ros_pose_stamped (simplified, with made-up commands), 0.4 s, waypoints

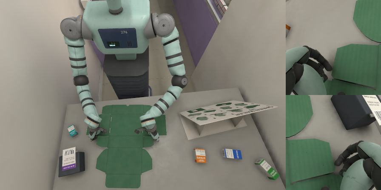R 518 -172 829, -11 24 -97, 63 -73 -25, 28, tips 13 10 91, 14 64 91, 5 37 63. L 518 171 828, -11 -23 -97, -63 -73 25, 28, tips 13 -10 91, 14 -64 91, 5 -37 63. Base. Camera 648 152 1713, -43 -4 -90, -1 100 -4
right_pose: {position: {x: 0.5182, y: -0.1720, z: 0.8286}, orientation: {x: -0.931, y: -0.340, z: 0.010, w: 0.130}}
right_gripper: {position: 0.0277}
right_thumb: {thumb_x: 0.0131, thumb_y: 0.0103, thumb_z: 0.0907}
right_index: {index_x: 0.0137, index_y: 0.0644, index_z: 0.0909}
right_middle: {middle_x: 0.0053, middle_y: 0.0368, middle_z: 0.0625}
left_pose: {position: {x: 0.5185, y: 0.1708, z: 0.8282}, orientation: {x: 0.931, y: -0.342, z: -0.014, w: 0.129}}
left_gripper: {position: 0.0279}
left_thumb: {thumb_x: 0.0131, thumb_y: -0.0100, thumb_z: 0.0907}
left_index: {index_x: 0.0136, index_y: -0.0641, index_z: 0.0906}
left_middle: {middle_x: 0.0050, middle_y: -0.0369, middle_z: 0.0626}
base: {forward: 0.0000, left: 0.0000, turn_left: 0.000}

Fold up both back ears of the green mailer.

right_pose: {position: {x: 0.5172, y: -0.1853, z: 0.8087}, orientation: {x: -0.925, y: -0.341, z: -0.003, w: 0.169}}
right_gripper: {position: 0.0294}
right_thumb: {thumb_x: 0.0130, thumb_y: 0.0101, thumb_z: 0.0906}
right_index: {index_x: 0.0128, index_y: 0.0679, index_z: 0.0913}
right_middle: {middle_x: 0.0046, middle_y: 0.0368, middle_z: 0.0623}
left_pose: {position: {x: 0.5176, y: 0.1833, z: 0.8081}, orientation: {x: 0.924, y: -0.342, z: 0.000, w: 0.172}}
left_gripper: {position: 0.0299}
left_thumb: {thumb_x: 0.0130, thumb_y: -0.0098, thumb_z: 0.0905}
left_index: {index_x: 0.0130, index_y: -0.0685, index_z: 0.0915}
left_middle: {middle_x: 0.0047, middle_y: -0.0369, middle_z: 0.0627}
base: {forward: 0.0000, left: 0.0001, turn_left: 0.000}
